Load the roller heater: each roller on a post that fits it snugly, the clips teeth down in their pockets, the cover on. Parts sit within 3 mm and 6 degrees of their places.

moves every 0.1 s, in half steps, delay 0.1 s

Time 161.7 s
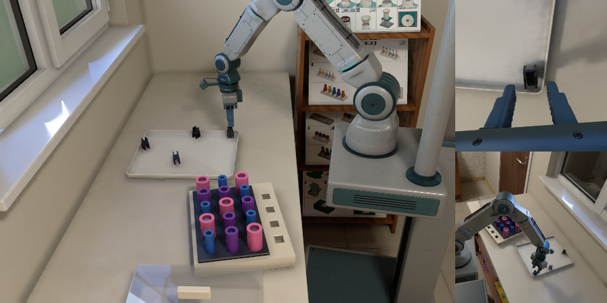C533 R495699608500600500492500600037e541576571

R500520500
hold
hold
hold
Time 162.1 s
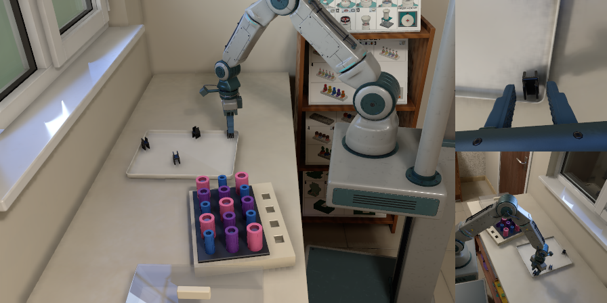C533 R495704608500600500491500600037e539579572

R500500500500500500474
hold
hold
hold
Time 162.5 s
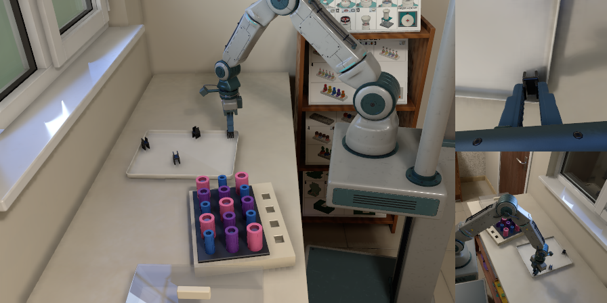C533 R495704608500600500491500600016e539579572

R500480500500498500500
R501444497500494500493
R504418482500488500500
R510416450500480500504
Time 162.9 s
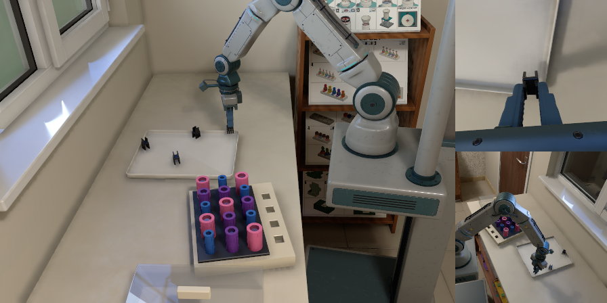C533 R496694607500600500487500599016e544573569

R516436420500472500500
R522460401500470500500
R525482391500468500500
R524494388499468498500
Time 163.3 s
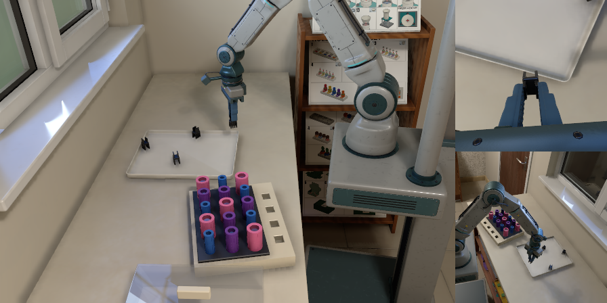C533 R499685588499600500466500594016e554563559

R524500388499466498500
R524500388500466500500
R524500388500466500500
R526500387500464500500
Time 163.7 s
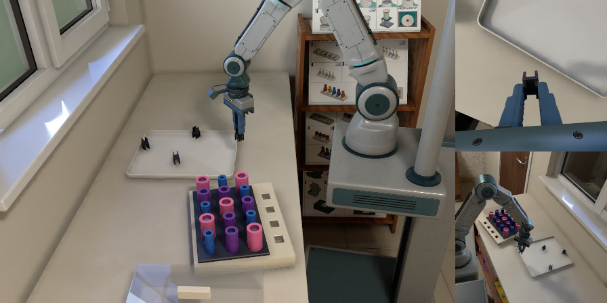C533 R504685567500600500447499585016e558560552

R524500388499464498500
R524500388500464500500
R524500388498464501500
R526500387498464501500
